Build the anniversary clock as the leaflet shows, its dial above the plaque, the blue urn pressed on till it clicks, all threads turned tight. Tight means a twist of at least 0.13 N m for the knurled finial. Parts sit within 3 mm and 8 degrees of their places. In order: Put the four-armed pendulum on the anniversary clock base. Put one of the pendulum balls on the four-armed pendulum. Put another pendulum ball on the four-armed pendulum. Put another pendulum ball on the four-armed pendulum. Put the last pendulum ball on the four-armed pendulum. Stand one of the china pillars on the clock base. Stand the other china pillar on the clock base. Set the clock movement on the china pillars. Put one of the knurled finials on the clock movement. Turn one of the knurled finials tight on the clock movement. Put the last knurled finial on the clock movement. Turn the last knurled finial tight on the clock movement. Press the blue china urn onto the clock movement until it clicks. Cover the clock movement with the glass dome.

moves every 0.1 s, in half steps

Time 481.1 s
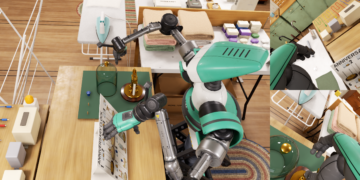C547 R492760549502600500501500600038t515521624i524573625m506573625r490540566l479539560e566708571 L506712390500600499600500504096t515512623i521394624m504394625r487393622l472396602e562724341

R394480475500474500500e436468445 Le493502505
R392496476501472502500e437484442
R395520476501472502500e440498442
R402542479500472503500
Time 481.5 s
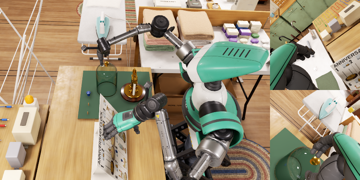C547 R469760543503600500481500598038t515521624i524573625m506573625r490540566l479539560e551704558 L506711390500600499600500504096t515512623i521394624m504394625r487393622l472396602e562724342

R414564482500472503500
R428586488500474500500
R441598490501474502500
R455608492501476502500e472544471
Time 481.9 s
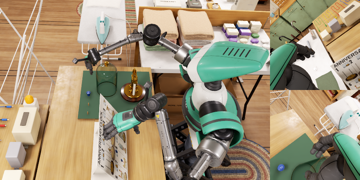C547 R454778539504600501462501593038t515521624i524573625m506573625r490540566l479539560e541712548 L506712390500600499600500504096t515512623i521394624m504394625r487393622l472396602e562724341

R468612496501476502500e478542476
R476614497501478502500
R486616500501482502500
R491608501500486500500
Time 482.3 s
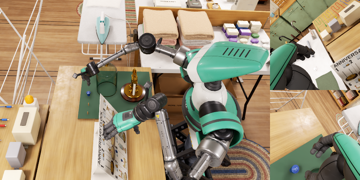C547 R449799538504600502450500587038t515521624i524573625m506573625r490540566l479539560e537723543 L506712390500600499600500504096t515512623i521394624m504394625r487393622l472396602e562724342

R497586502500490500500
R502560503500494503500
R504530502
hold
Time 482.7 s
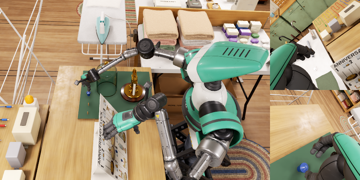C547 R448812538503600502446500584038t515521624i524573625m506573625r490540566l479539560e536730541 L506712390500600499600500504096t515512623i521394624m504394625r487393622l472396602e562724342

R502502503500500500500
hold
hold
R502522503
R504542502e496516488
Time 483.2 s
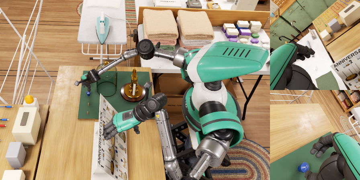C547 R449815538504600502446500584038t515521624i524573625m506573625r490540566l479539560e536731540 L506712390500600499600500504096t515512623i521394624m504394625r487393622l472396602e562724342

R508550501e496518488
R510544503t500503500i500498500m500497500
R507534503t500505500i500496500m500495500
R504524502m500495500
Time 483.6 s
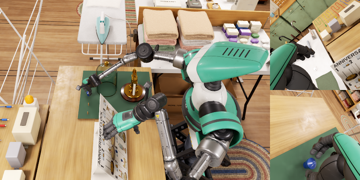C547 R450824538504600502446500584031t515524624i524570625m506570625r490540566l479539560e535735538 L506712390500600499600500504096t515512623i521394624m504394625r487393622l472396602e562724342

R502514503t500504500i500496500m500495500
Rt500503500i500496500m500495500
Rt500503500i500496500m500495500
Rt499503500i500496500m500495500
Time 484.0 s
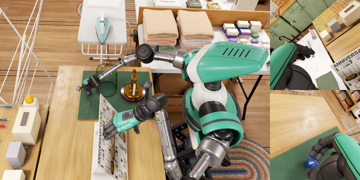C547 R450825538503600502446500584023t516527624i524566625m506565626r490540566l479539560e535736538 L506712390500600499600500504096t515512623i521394624m504394625r487393622l472396602e562724342

Rt499503500i500496500m500494499
Rt500499500i500496500m500500499
Ri500496500
Rt500499500i500496500
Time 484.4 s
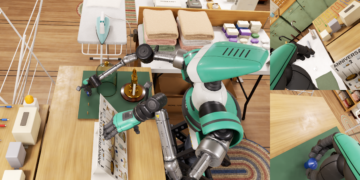C547 R450825538503600502446500584022t515526624i524562625m506564625r490540566l479539560e535736538 L506712390500600499600500504096t515512623i521394624m504394625r487393622l472396602e562724342

Rt500505499i499500500m500498500
Rt501511498i499499499m500495499r500500498l500500498
Rt501509498m500496499r500500497
Ri499497499l501500497
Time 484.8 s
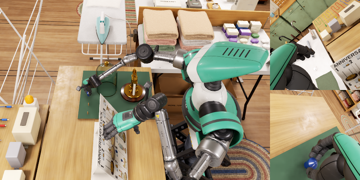C547 R450825538503600502446500584020t515528624i524562625m506563625r490540564l479539558e535736538 L506712390500600499600500504096t515512623i521394624m504394625r487393622l472396602e562724342

R501498502t501509498i499495499m500495498r500500497
R501476502r500500497l501501497
R501450502t500509498
R501434502r500500497l500500498
